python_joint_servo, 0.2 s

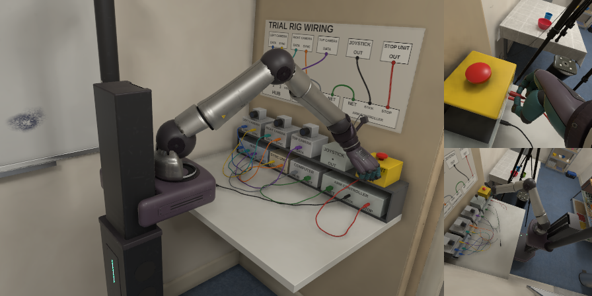R joints 32 53 19 74 116 -41 -54, 673 -288 154, 41 10 -91, -7 -99 -14, 0, tips 17 35 106, 19 55 108, 7 46 62, -10 44 56, -22 42 50. Torso joints 723. Base. Camera -447 -806 683, 60 71 -36, 77 -64 4
arm.servo_j([0.556, 0.924, 0.335, 1.300, 2.031, -0.711, -0.948])
arm.gripper.move(0.000)
arm.move_thumb(0.017, 0.035, 0.106)
arm.move_index(0.019, 0.055, 0.108)
arm.move_middle(0.007, 0.046, 0.062)
arm.move_ring(-0.010, 0.044, 0.056)
arm.move_little(-0.022, 0.042, 0.050)
torso.move(0.723)
base.move(0.000, 0.000, 0.000)

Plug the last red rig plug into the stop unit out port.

arm.servo_j([0.694, 0.971, 0.501, 1.218, 2.214, -0.750, -1.172])
arm.move_thumb(0.021, 0.057, 0.091)
arm.move_index(0.025, 0.032, 0.088)
arm.move_ring(-0.010, 0.043, 0.055)
